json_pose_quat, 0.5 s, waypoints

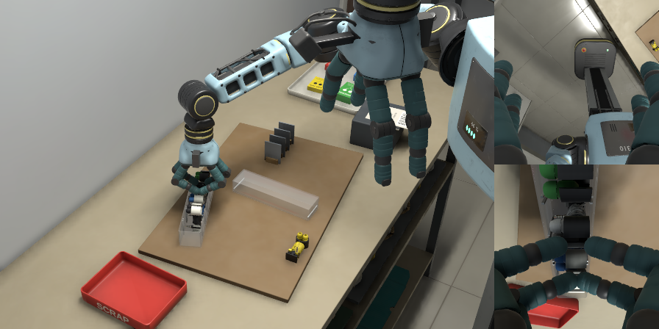R 500 -411 73, 6 14 -99, -91 41 0, 12, tips 19 -15 109, 19 14 109, -19 7 110, -19 -6 110. L 463 196 634, 0 0 -100, 0 -100 0, 112, tips 19 66 131, 19 -66 131, -19 -66 131, -19 66 131. Base. Camera 766 705 1040, -25 -75 -61, -95 32 0
{"right": {"position": [0.500, -0.411, 0.073], "rotation": [0.064, -0.543, 0.836, 0.044], "gripper": 0.012, "thumb": [0.019, -0.015, 0.109], "index": [0.019, 0.014, 0.109], "middle": [-0.019, 0.007, 0.110], "ring": [-0.019, -0.006, 0.110]}, "left": {"position": [0.463, 0.196, 0.634], "rotation": [0.001, -1.000, 0.000, 0.000], "gripper": 0.112, "thumb": [0.019, 0.066, 0.131], "index": [0.019, -0.066, 0.131], "middle": [-0.019, -0.066, 0.131], "ring": [-0.019, 0.066, 0.131]}, "base": [0.000, 0.000, 0.000]}

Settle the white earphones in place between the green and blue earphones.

{"right": {"position": [0.499, -0.413, 0.075], "rotation": [0.065, -0.541, 0.838, 0.044], "gripper": 0.000, "thumb": [0.019, -0.011, 0.108], "index": [0.019, 0.010, 0.108], "middle": [-0.019, 0.006, 0.108], "ring": [-0.019, -0.005, 0.108]}, "left": {"position": [0.462, 0.197, 0.634], "rotation": [0.000, -1.000, 0.000, -0.001]}, "base": [0.000, 0.000, 0.001]}
